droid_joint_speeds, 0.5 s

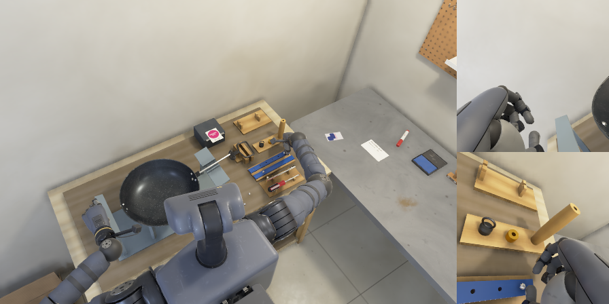R joints 23 60 -24 51 60 -38 11, 516 -683 54, 0 0 -100, 86 -51 0, 9, tips 17 30 106, 18 64 108, 7 44 74, -10 40 66, -21 39 60. L joints 39 59 -68 133 -20 -68 85, 525 199 254, 64 -1 -77, -77 1 -64, 4, tips 18 -33 106, 18 -61 107, 7 -43 74, -10 -40 66, -21 -39 60. Torso joints 771. Base. Camera -292 187 1478, 52 -34 -78, -54 -84 2

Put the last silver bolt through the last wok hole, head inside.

[0.04, -0.10, -0.01, -0.15, -0.01, 0.08, -0.07, 0.91, 0.000, 0.000, 0.000, 0.000, 0.000, 0.000, 0.000, 0.000, 0.000, 0.000, 0.000, 0.000, 0.000, 0.000, 0.000, 0.00, 0.00, 0.00, 0.00, 0.00, 0.00, 0.00, 0.96, 0.000, 0.000, 0.000, 0.000, 0.000, 0.000, 0.000, 0.000, 0.000, 0.000, 0.000, 0.000, 0.000, 0.000, 0.000, 0.000, 0.000, 0.000, 0.000]
